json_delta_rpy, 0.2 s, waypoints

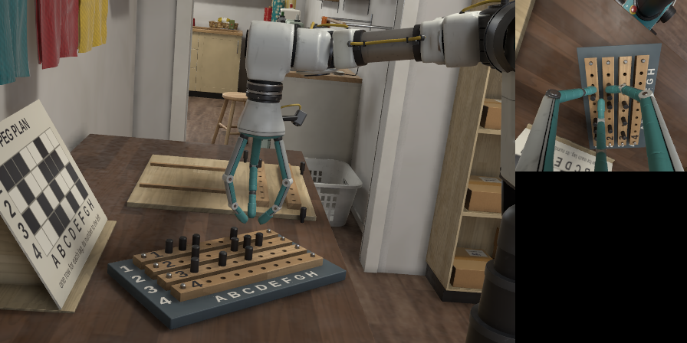R 482 -6 83, 0 1 -100, -12 99 1, 21, tips 0 -17 200, 15 8 200, -15 8 199. Base. Camera 471 1026 453, 1 -96 -27, -100 -3 9

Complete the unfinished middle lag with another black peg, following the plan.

{"arm": {"position": {"x": -1.4, "y": -79.1, "z": -0.1}, "rotation": {"roll": -0.2, "pitch": 0.2, "yaw": 0.0}, "thumb": {"thumb_x": 0.0, "thumb_y": 0.1, "thumb_z": 0.0}, "index": {"index_x": 0.1, "index_y": 0.1, "index_z": -0.1}, "middle": {"middle_x": 0.6, "middle_y": -0.2, "middle_z": -0.1}}, "base": {"forward": 0.0, "left": -0.1, "turn_left": 0.0}}
